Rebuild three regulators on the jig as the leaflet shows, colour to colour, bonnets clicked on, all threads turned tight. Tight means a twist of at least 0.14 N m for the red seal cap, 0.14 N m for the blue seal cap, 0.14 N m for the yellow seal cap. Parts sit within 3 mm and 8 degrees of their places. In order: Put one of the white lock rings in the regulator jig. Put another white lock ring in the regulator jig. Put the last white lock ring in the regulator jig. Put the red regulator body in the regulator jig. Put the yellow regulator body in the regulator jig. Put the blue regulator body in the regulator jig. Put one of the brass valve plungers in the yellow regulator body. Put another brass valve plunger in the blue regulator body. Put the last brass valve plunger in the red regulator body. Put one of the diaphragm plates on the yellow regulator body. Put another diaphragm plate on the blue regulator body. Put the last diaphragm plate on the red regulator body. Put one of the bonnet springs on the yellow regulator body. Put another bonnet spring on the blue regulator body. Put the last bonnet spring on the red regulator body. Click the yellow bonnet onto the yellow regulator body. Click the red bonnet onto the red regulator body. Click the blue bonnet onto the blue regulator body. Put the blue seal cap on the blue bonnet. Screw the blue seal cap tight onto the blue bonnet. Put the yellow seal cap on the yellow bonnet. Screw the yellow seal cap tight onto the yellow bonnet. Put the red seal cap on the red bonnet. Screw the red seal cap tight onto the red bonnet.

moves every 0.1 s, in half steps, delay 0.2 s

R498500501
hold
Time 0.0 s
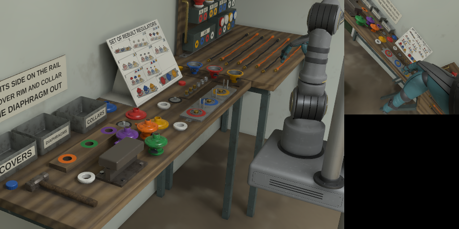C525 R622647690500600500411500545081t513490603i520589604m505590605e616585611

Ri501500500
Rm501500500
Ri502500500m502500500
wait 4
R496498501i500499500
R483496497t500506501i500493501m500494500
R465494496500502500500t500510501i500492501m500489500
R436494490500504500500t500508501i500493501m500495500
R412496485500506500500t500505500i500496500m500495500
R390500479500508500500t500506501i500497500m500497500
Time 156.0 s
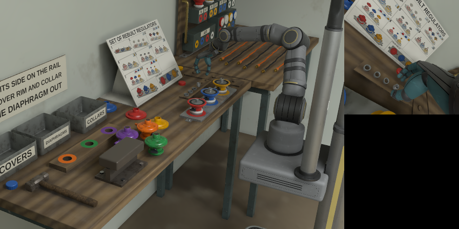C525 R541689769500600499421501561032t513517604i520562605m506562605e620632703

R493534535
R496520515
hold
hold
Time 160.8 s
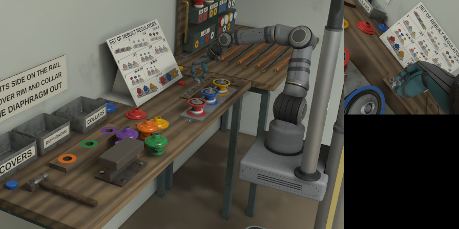C525 R536686735500600500405500532010t513526604i520550605m505549605e628625692

R489494378499476498500e526492474
R490498387497480500500e520492476
R492500400498482501500
R494504423498488501500
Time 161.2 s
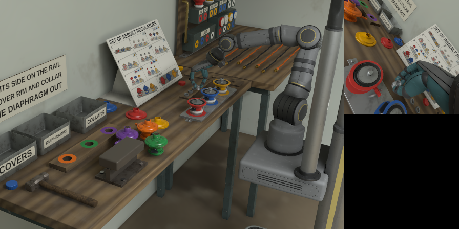C525 R534685716500600501402500519010t513526604i520550605m505549605e632623687

R495506449
R497508472
Rt500510497i499495498m500495498
R498502497
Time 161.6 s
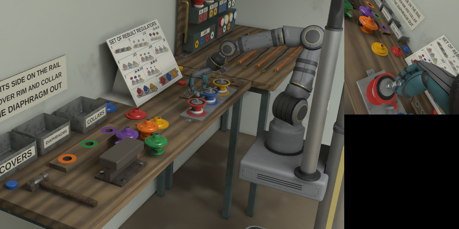C525 R533686705500600500401500514010t513526604i520550605m505549605e633622684

hold
Rt500511497
hold
R500500500
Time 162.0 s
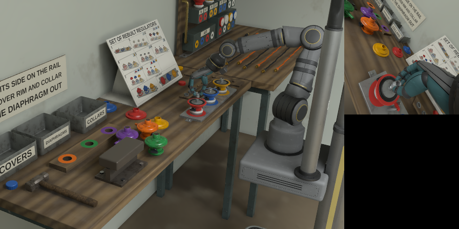C525 R533687704500600500401500514011t513526604i520550605m505549606e633622684

hold
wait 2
R500508503
R498518504
R498524504
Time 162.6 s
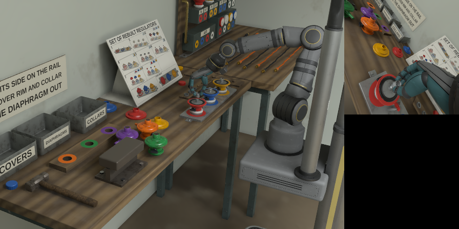C525 R533687704500600500401500514011t512526604i520550605m505549606e633622684

R500524503
R498520501
R498516501
R497510500
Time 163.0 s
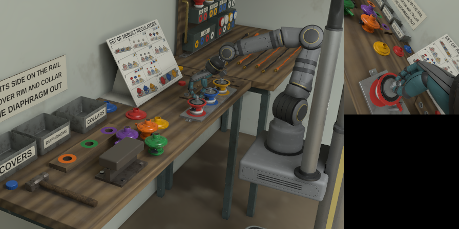C525 R533691705500600500401500514011t512526604i520550605m505549606e632622684

R500506500
R500504500
hold
hold
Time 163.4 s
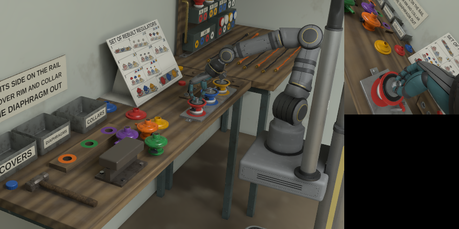C525 R533692705500600500401500514011t512526604i520550605m505549606e631622685

hold
R500500503t500506499i499497500m500497499
R500498503t501500500i500500501m500499500
Rt500499500i500501500m500501500
R500494500t500499500i500502499m500502500
R497484500t500498499i500502499m500503499
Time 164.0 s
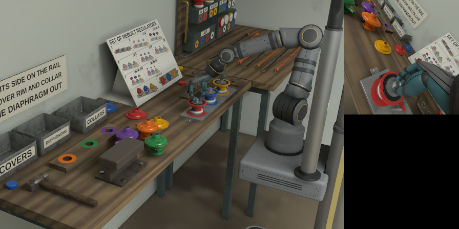C525 R533692705500600500401500514013t513524605i520550606m505549606e631622685

R493468497t500498500i500503500m500503500
R478452486500502500500t500492500i500509500m500511500
R459444473500506500500t500489500i500513500m500514500
R430458454500508500500t500492500i500511500
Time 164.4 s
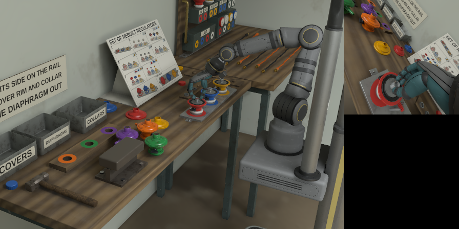C525 R532689704500600500401500514018t513522604i520553605m505553605e631622684

R414480441500510500500
R414502441500510500500
R425512450500510500500
R436520459500510500500
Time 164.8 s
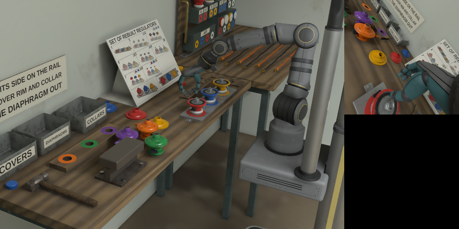C525 R520683696500600500402500519039t512514604i520565605m505566605e619617677

R443518465501508502500
R449516467501506502500
R455514471500506503500
R459518473
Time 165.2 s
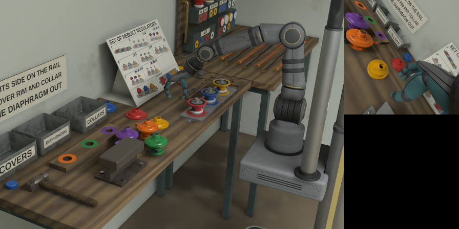C525 R509686689501600500403501525040t512513604i520565605m505566605e607615669

R456520473500506500500
R452528468500506500500
R448534466
R460534472501504502500
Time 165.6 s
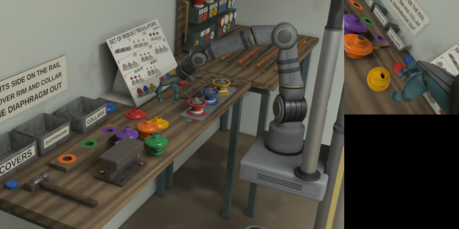C525 R501689684500600500404500528040t512513604i520565605m505566605e600617674

R476528483
R490516493
hold
hold
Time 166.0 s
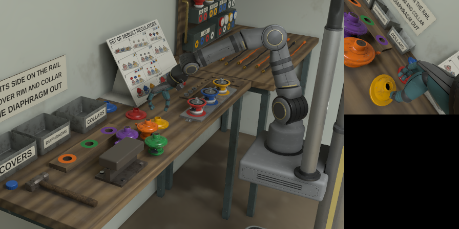C525 R495694679500600500405500530040t512513604i520565605m505566605e594620676

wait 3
R501498502
R502498503
hold
hold
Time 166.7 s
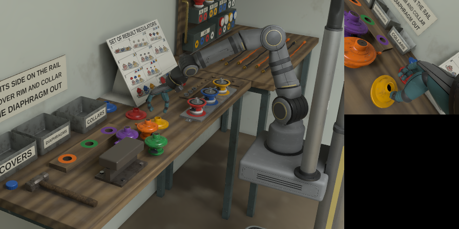C525 R495695679500600500405500530040t512513604i520565605m505566605e594620676

hold
R500520500
R500540500
R500550500499500498500
R500542503
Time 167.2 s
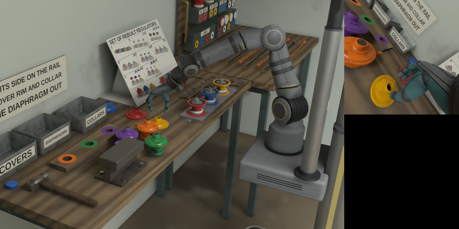C525 R495696679500600500405500530040t512513604i520565605m505566605e593620676

R500526503
R501514502
R500504500
hold
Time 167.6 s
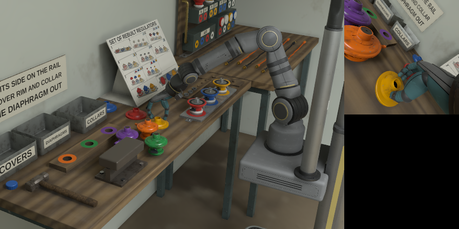C525 R495703679500600500405501530040t512513604i520565605m505566605e591621677

hold
hold
R498498501t500506500i500495500m500495500
hold
Rm500495500
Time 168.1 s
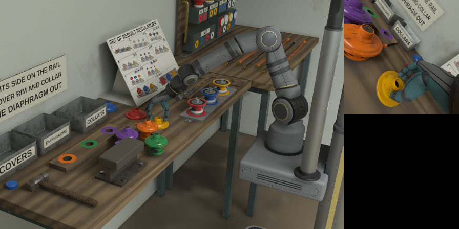C525 R495704679500600500405500530038t512514605i520565605m505565605e590621677

R500500500t500505500i500496500m500495500
Rt500504500i500496500m500495500
Rt500504500i500496500m500495500
Rt500504500i500496500m500495500
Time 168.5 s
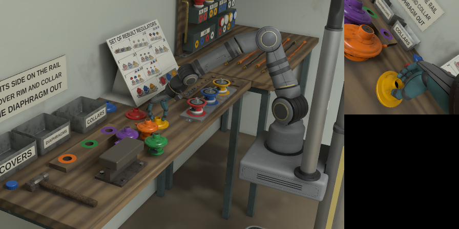C525 R495704679500600500405500530025t513520605i520559605m505558605e590621677

Rt500500499i500496500m500495500
Rt500505499i499499500m500498499
Rt501516495i499495498m500494497
Rt503526491i498491497m500491495
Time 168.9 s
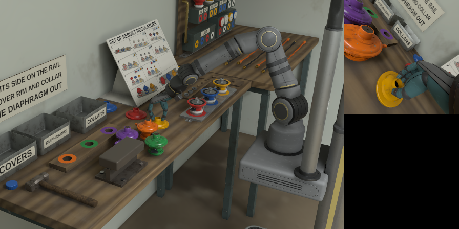C525 R495704679500600500405500530022t512521604i520556605m505554606e590621677

R500496500t503526490i498488496m500489495
R500484500i498487496m500487494
R502466503
R507442510500502500500m499487495e527490500
